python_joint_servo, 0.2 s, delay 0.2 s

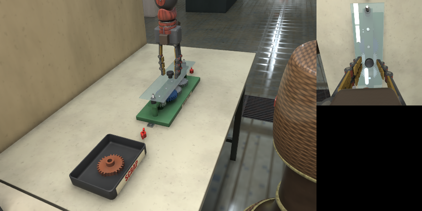R joints -5 28 31 89 0 31 -95, 606 54 129, 0 0 -100, 98 19 0, 50. Torso joints 351. Base. Camera 83 808 571, 52 -65 -55, -81 -58 -8
arm.servo_j([-0.095, 0.487, 0.543, 1.558, -0.008, 0.545, -1.662])
arm.gripper.move(0.050)
torso.move(0.351)
base.move(0.000, 0.000, 0.000)

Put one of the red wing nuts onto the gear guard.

arm.servo_j([-0.095, 0.452, 0.531, 1.573, -0.008, 0.575, -1.662])
